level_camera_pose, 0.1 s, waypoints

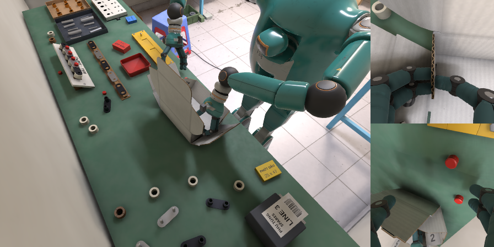R -59 687 809, -5 78 -62, 70 48 53, 109, tips 0 -64 145, 12 62 147, -12 63 147. L 55 715 461, -40 81 -43, -65 8 75, 0, tips 0 10 129, 12 -6 130, -12 -5 131. Base. Camera 751, 0 82 57, 100 1 0
R485672452495578438570548553109t500500500i500500500m500500500 L514679365460581457435508575000t500500500i500500500m500500500 B500500500

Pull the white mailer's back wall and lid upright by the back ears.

R492670443495578438570547553109 L513680365462582457435509576000t500484488i500514493m500515488
